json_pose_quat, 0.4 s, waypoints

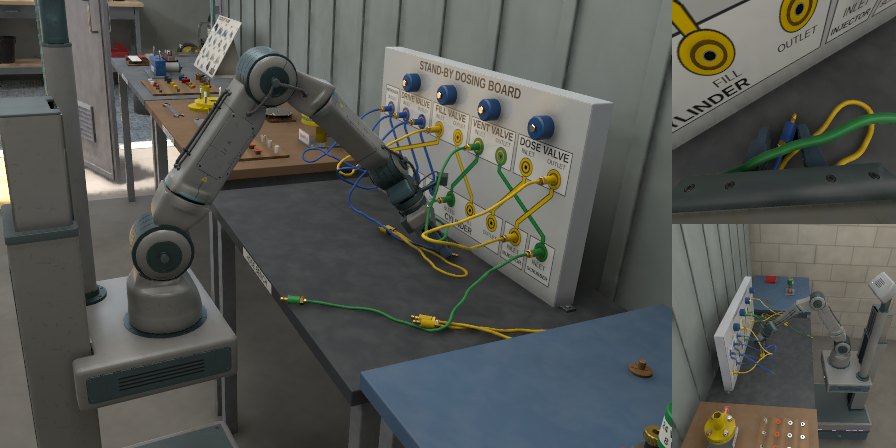R 667 -106 17, 53 -33 -78, -53 -84 -1, 33. Base. Camera -189 -1175 604, 44 82 -37, 89 -46 4
{"arm": {"position": [0.667, -0.106, 0.017], "rotation": [0.089, 0.906, -0.264, 0.319], "gripper": 0.033}, "base": [0.000, 0.000, 0.000]}

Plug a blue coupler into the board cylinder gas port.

{"arm": {"position": [0.662, -0.105, 0.016], "rotation": [0.099, 0.899, -0.284, 0.318]}}
